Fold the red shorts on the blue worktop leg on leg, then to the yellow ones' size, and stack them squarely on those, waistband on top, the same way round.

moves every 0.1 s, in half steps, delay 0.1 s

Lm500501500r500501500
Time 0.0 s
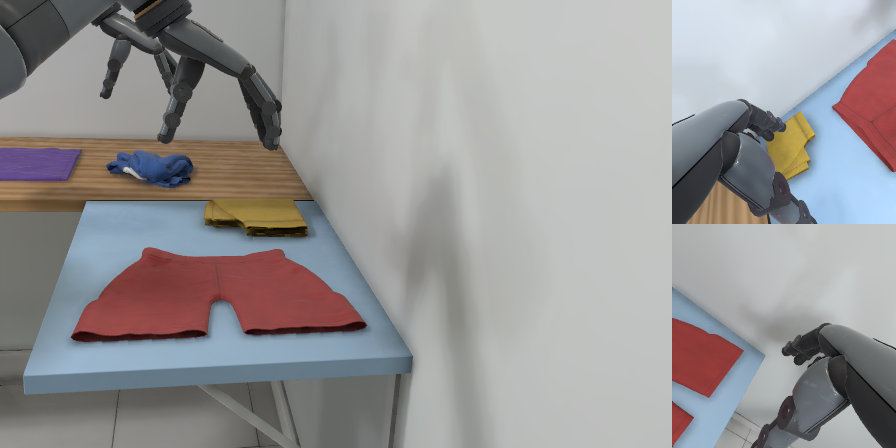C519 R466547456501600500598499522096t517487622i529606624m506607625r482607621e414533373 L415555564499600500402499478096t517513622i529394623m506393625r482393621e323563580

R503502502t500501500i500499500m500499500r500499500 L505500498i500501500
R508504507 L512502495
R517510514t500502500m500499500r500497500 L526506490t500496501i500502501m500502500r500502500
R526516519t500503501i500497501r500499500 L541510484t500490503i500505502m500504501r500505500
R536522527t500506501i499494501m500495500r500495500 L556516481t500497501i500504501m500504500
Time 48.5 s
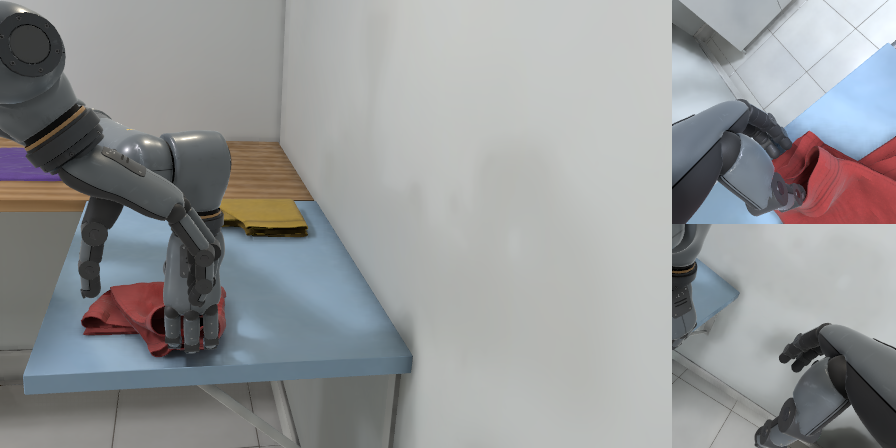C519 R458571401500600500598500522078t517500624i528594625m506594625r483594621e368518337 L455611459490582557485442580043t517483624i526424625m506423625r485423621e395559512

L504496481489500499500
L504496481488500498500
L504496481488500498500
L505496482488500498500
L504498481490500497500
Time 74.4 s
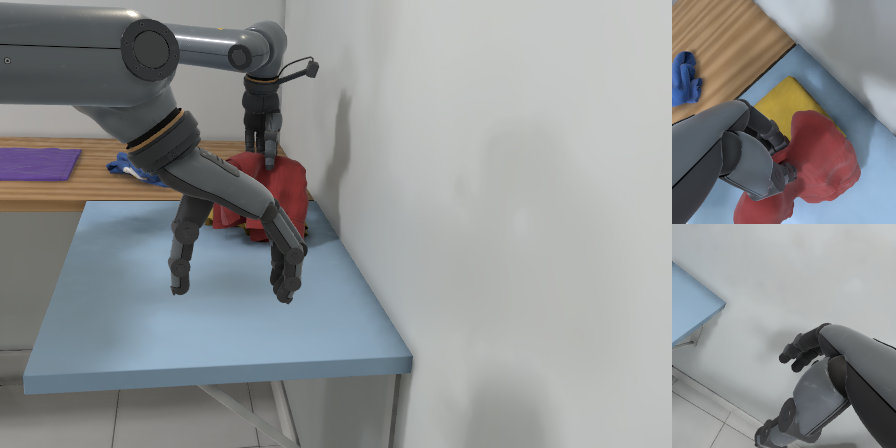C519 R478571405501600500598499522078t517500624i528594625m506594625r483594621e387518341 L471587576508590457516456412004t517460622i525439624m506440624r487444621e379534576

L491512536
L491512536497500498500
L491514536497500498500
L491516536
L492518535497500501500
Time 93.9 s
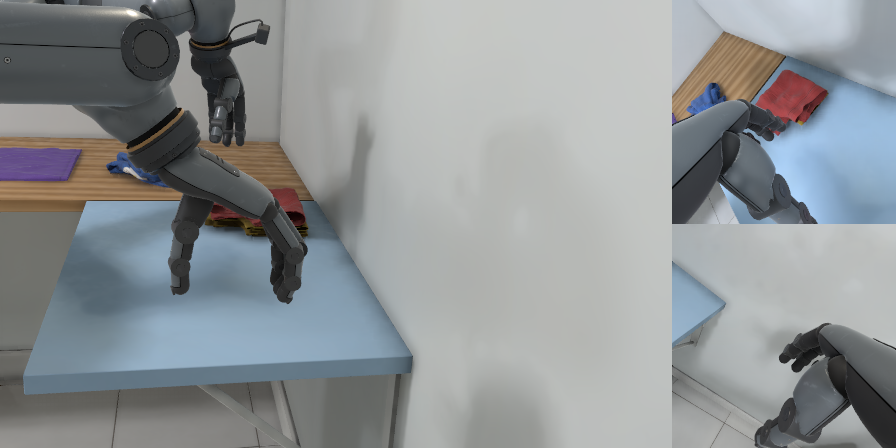C519 R478571405501600500598499522078t517500624i528594625m506594625r483594621e387518341 L456566537498597476491476403096t517513622i529394623m506393625r482393621e379521573

hold
hold
hold
hold
hold
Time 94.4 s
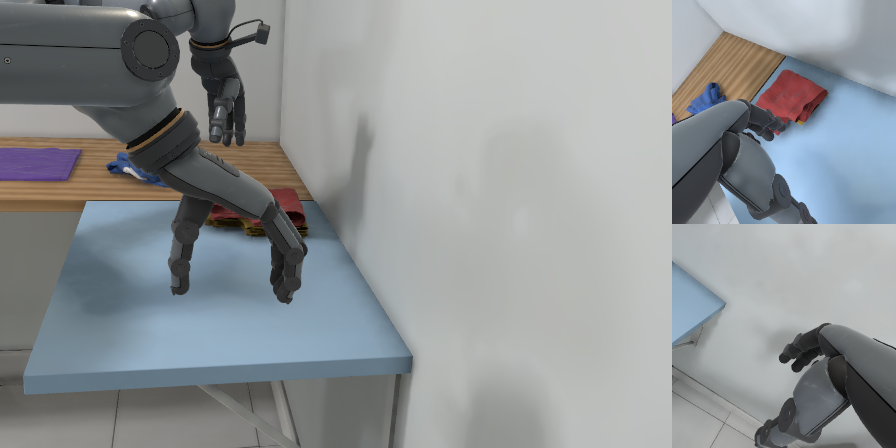C519 R478571405501600500598500522078t517500624i528594625m506594625r483594621e387518341 L456566536498597476491476403096t517513622i529394623m506393625r482393621e379521573

hold
hold
hold
hold
hold
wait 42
done
